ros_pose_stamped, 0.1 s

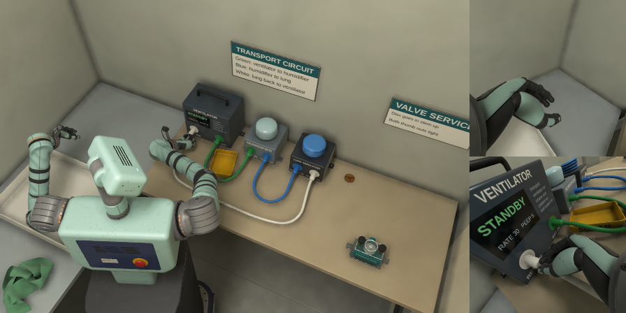R 628 -91 57, 90 0 -43, -13 -95 -27, 4, tips 12 31 106, 19 43 103, 5 51 107. L 462 319 249, 44 -61 -66, -70 -69 17, 23, tips 13 -21 104, 20 -57 106, 5 -57 105. Base. Camera -618 -410 1569, 60 6 -80, 6 -100 -3
right_pose: {position: {x: 0.6278, y: -0.0907, z: 0.0566}, orientation: {x: -0.836, y: 0.128, z: -0.528, w: 0.082}}
right_gripper: {position: 0.0037}
right_thumb: {thumb_x: 0.0117, thumb_y: 0.0308, thumb_z: 0.1058}
right_index: {index_x: 0.0188, index_y: 0.0433, index_z: 0.1031}
right_middle: {middle_x: 0.0054, middle_y: 0.0508, middle_z: 0.1074}
left_pose: {position: {x: 0.4620, y: 0.3187, z: 0.2493}, orientation: {x: 0.853, y: -0.316, z: 0.345, w: 0.230}}
left_gripper: {position: 0.0232}
left_thumb: {thumb_x: 0.0126, thumb_y: -0.0212, thumb_z: 0.1044}
left_index: {index_x: 0.0196, index_y: -0.0568, index_z: 0.1055}
left_middle: {middle_x: 0.0050, middle_y: -0.0572, middle_z: 0.1053}
base: {forward: 0.0000, left: 0.0000, turn_left: 0.000}

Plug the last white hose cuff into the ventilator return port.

right_pose: {position: {x: 0.6269, y: -0.0910, z: 0.0563}, orientation: {x: -0.836, y: 0.128, z: -0.528, w: 0.081}}
right_gripper: {position: 0.0000}
right_thumb: {thumb_x: 0.0132, thumb_y: 0.0333, thumb_z: 0.1043}
right_index: {index_x: 0.0198, index_y: 0.0523, index_z: 0.1051}
right_middle: {middle_x: 0.0054, middle_y: 0.0488, middle_z: 0.1049}
left_pose: {position: {x: 0.4620, y: 0.3186, z: 0.2494}, orientation: {x: 0.853, y: -0.316, z: 0.345, w: 0.230}}
left_gripper: {position: 0.0230}
left_thumb: {thumb_x: 0.0126, thumb_y: -0.0206, thumb_z: 0.1040}
left_middle: {middle_x: 0.0051, middle_y: -0.0571, middle_z: 0.1054}
base: {forward: 0.0000, left: -0.0001, turn_left: 0.000}
